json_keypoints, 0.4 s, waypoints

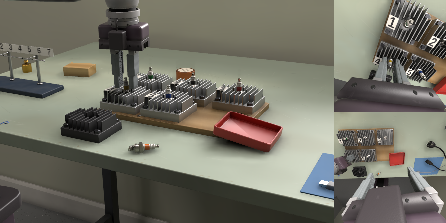R 394 -250 276, 0 0 -100, 0 -100 0, 94. L 427 -13 69, 0 0 -100, 5 -100 0, 21. Camera -509 -449 379, 88 32 -35, 34 -94 -3
{"right": {"points": [394.2, -250.2, 395.8, 393.9, -193.0, 275.9, 394.0, -307.0, 275.7]}, "left": {"points": [427.3, -13.3, 188.6, 428.0, -33.4, 68.6, 425.9, 7.8, 68.7]}}

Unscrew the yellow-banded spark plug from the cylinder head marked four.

{"right": {"points": [394.6, -249.2, 396.0, 394.4, -192.2, 276.0, 394.5, -306.2, 276.0]}, "left": {"points": [427.6, -12.8, 189.0, 426.8, -22.8, 69.0, 427.3, -2.5, 69.0]}}
